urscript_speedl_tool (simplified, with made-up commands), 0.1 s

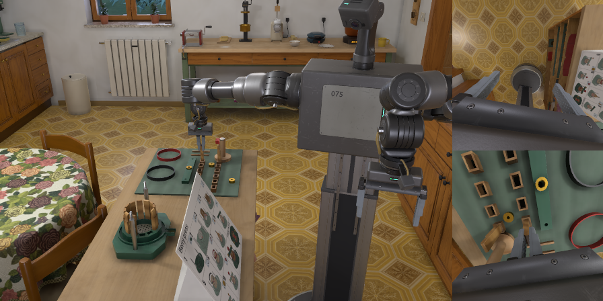R -131 840 1835, 0 100 0, -100 0 7, 8. L 358 553 824, 0 100 0, -94 0 33, 110. Base. Camera 932, -1 42 91, 100 2 0

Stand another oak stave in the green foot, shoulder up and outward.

right: speedl(in_tool([0.000, 0.001, -0.033, 0.00, 0.00, 0.00]), a=5)
right: rq_move(255)
left: speedl(in_tool([0.000, 0.000, 0.000, 0.00, 0.00, 0.00]), a=5)
left: rq_move(0)
set_base([0.000, 0.000, 0.00])
